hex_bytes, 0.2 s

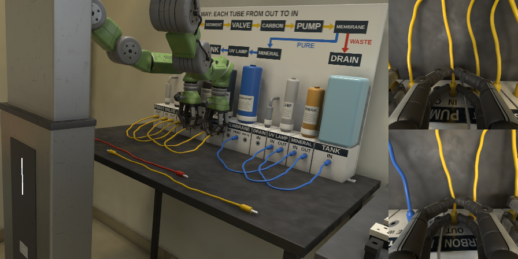R 105 289 1316, -1 100 6, -78 -4 63, 0, tips 19 -5 146, 18 10 148, -18 13 146, -18 -10 145. L 6 290 1401, 5 100 -1, -73 4 69, 0, tips 19 7 147, 18 -9 147, -18 -11 145, -18 12 145. Base. Camera 351, 2 21 98, 100 -9 0

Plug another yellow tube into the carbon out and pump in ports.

84480280D800800800FFF8008008008008008008008008008008008008457FD814800800800FFF80080080080080080080080080080080080080F800800
